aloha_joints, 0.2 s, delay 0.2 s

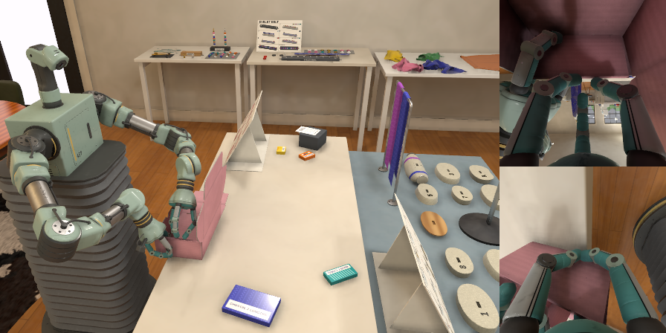R joints 67 50 -95 127 -164 88 91, 446 -197 15, 38 7 -92, -79 54 -29, 4, tips 0 -9 145, 5 0 143, -16 5 144. L joints 65 6 -75 82 -116 65 76, 491 -192 104, -2 -71 -70, 89 31 -34, 23, tips 0 23 149, 21 2 146, -13 -7 147. Torso joints 348. Base. Camera 895 -1204 942, -13 86 -48, 99 14 -2
[1.139, 0.112, -1.303, 1.435, -2.029, 1.139, 1.319, 0.16, 0.000, 0.023, 0.149, 0.021, 0.002, 0.146, -0.013, -0.007, 0.147, 1.176, 0.866, -1.664, 2.211, -2.857, 1.539, 1.586, 0.03, 0.000, -0.009, 0.145, 0.005, 0.000, 0.143, -0.016, 0.005, 0.144, 0.348, 0.000, 0.000, 0.000]

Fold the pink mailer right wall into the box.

[1.114, 0.117, -1.321, 1.458, -2.075, 1.128, 1.380, 0.00, 0.000, 0.008, 0.143, 0.004, -0.002, 0.140, -0.002, -0.001, 0.140, 1.168, 0.885, -1.672, 2.229, -2.854, 1.531, 1.574, 0.00, 0.000, 0.004, 0.138, -0.008, -0.005, 0.134, 0.000, -0.001, 0.136, 0.348, 0.000, 0.000, 0.000]
